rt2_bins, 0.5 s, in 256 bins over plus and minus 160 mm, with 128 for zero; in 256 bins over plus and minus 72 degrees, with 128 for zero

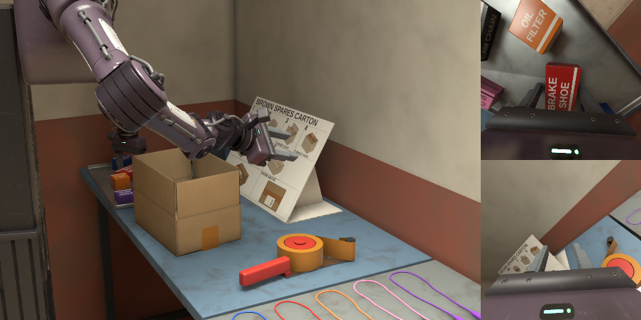R 520 -115 1098, 86 39 -33, 11 -77 -63, 50. L 161 560 842, 0 0 -100, -76 65 0, 74. Base. Camera 162 -1506 1511, 17 94 -30, 98 -18 -1

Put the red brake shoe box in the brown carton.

0 128 128 128 128 128 128 139 128 128 131 128 128 128 142 128 128 128
